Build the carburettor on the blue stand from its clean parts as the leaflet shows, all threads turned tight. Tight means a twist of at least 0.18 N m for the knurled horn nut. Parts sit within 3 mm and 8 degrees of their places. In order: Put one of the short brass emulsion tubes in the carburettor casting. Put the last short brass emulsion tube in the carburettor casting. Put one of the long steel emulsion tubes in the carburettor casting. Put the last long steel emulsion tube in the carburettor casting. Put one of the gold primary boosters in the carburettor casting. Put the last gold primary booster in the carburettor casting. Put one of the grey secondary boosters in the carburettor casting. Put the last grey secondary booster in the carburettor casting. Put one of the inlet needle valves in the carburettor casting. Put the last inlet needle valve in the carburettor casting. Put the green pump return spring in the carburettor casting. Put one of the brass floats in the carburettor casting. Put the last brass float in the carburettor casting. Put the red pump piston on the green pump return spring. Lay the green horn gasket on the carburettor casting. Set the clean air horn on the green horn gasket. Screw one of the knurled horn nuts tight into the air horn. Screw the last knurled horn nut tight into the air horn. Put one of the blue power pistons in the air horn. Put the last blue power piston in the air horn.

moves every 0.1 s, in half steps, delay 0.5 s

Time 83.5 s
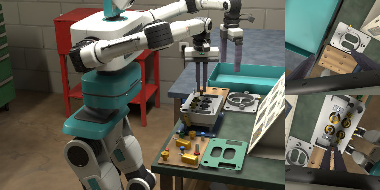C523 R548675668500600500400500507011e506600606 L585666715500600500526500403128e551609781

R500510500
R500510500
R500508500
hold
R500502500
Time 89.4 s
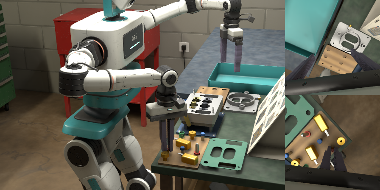C523 R510695587499600500405499468011e441619559 L585666715500600500526500403128e551609781

R545448576
R548456581e578460525
R547464584e580460533
R548472585e581468540
R549480587e582476546
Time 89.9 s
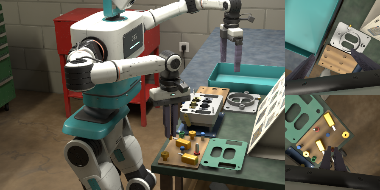C523 R514683594499600499405499468011e446615560 L585666715500600500526500403128e551609781

R549492583e573482546
R541504571
R525514545
R512518519
R505514504
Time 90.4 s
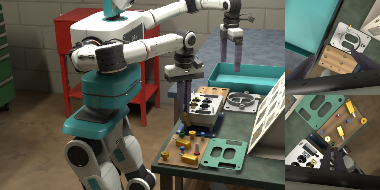C523 R528672617499600499405499468011e469605568 L585666715500600500526500403128e551609781

hold
hold
hold
hold
hold
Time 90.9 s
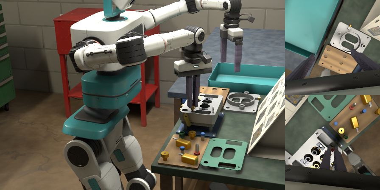C523 R536675630499600499405499468011e484603577 L585666715500600500526500403128e551609781

hold
R499502498
R499504498
R500506500
R500508500
R500510500
R500510500
R500510500
R500508500
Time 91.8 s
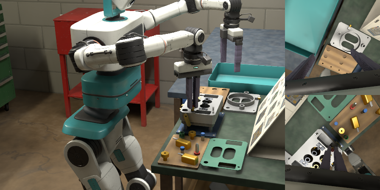C523 R536675630499600500405499468011e484603577 L585666715500600500526500403128e551609781

hold
hold
hold
R500500500500500500510
R500500500500500500507
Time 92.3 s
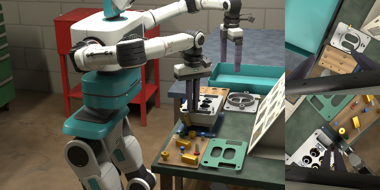C523 R536678630499600500405499468011e484605577 L585666715500600500526500403128e551609781

hold
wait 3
R500494500
R498480496500498500500
R486468480500494500514
R465468453500490500500
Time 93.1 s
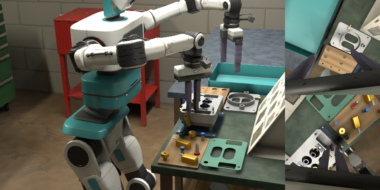C523 R536679630499600500405499468018e484605577 L585666715500600500526500403128e551609781

R454490440500486500500
R458530445500486500500
R471564461500490500500e461526473
R485582479500494500500
R494574492
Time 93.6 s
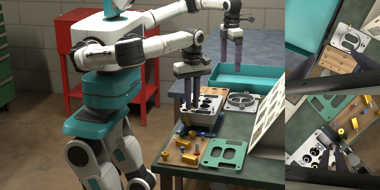C523 R534674628499600500406499466018e482604575 L585666715500600500526500403128e551609781

R498552496
R500528500
hold
R500502500
hold
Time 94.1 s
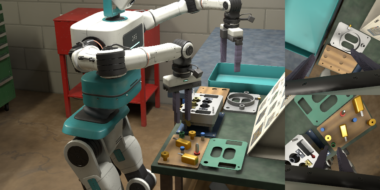C523 R525685616500600500410500456032e469610567 L585666715500600500526500403128e551609781

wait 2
R498508501
R498514501
R500516500
R500512500500500500468
R500508500
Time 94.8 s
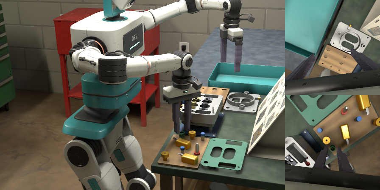C523 R525692616500600500410500456032e470613566 L585666715500600500526500403128e551609781

hold
hold
hold
hold
R500496500
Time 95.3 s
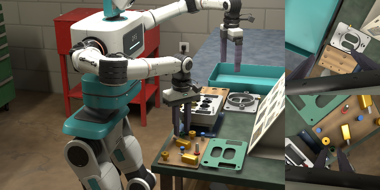C523 R525695616500600500410500456032e470614566 L585666715500600500526500403128e551609781

R500486500
R500470500
R500444500500496500500
R502424504500488500500
R505420518500466500500
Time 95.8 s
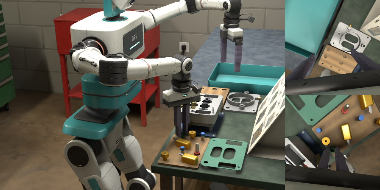C523 R525696616500600500410500456018e470615566 L585666715500600500526500403128e551609781

R507426532501440502500e521464519
R511448544499426503500e532470524
R513472552500420500500e540486526
R514494554500418500500e542498526
R511508548500422500500e539504523
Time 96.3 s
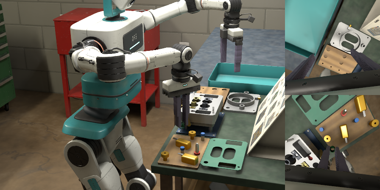C523 R525684616501600500412501452018e469610566 L585666715500600500526500403128e551609781

R507516532500442500500
R504518516502464499500
R503512505502484499500
hold
R500500500500500500500
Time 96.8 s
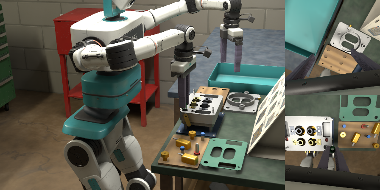C523 R528672628500600500463500407018e478604573 L585666715500600500526500403128e551609781

hold
hold
hold
R498502501
hold
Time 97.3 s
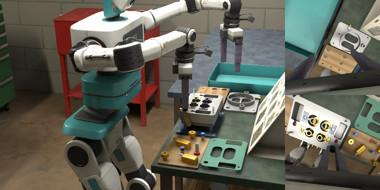C523 R529675633500600500493500400018e482607575 L585666715500600500526500403128e551609781

R499504498
R499506498
R500508500
R500510500
R500512500
R500510500
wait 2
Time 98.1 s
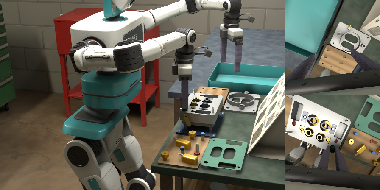C523 R529676633500600500493500400018e482607574 L585666715500600500526500403128e551609781

R500500500500500500510
R500500500500500500508
hold
hold
hold
